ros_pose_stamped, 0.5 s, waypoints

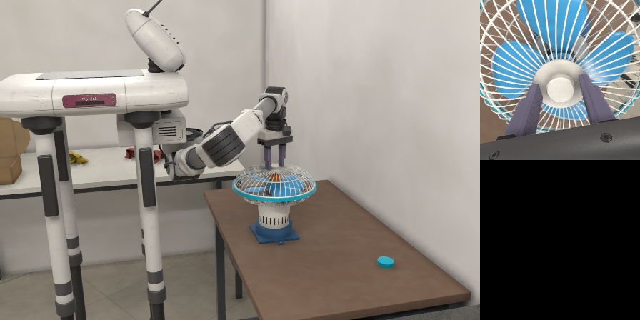R 534 -59 250, 0 0 -100, -94 -33 0, 44. Base. Camera 56 -1466 710, 24 93 -29, 97 -25 -1
pose: {position: {x: 0.5337, y: -0.0586, z: 0.2497}, orientation: {x: -0.817, y: 0.577, z: 0.001, w: 0.000}}
gripper: {position: 0.0445}
base: {forward: 0.0000, left: 0.0000, turn_left: 0.000}

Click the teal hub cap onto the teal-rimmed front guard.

pose: {position: {x: 0.5354, y: -0.0600, z: 0.2649}, orientation: {x: -0.817, y: 0.577, z: 0.001, w: 0.000}}
gripper: {position: 0.0685}
base: {forward: 0.0000, left: 0.0001, turn_left: 0.000}
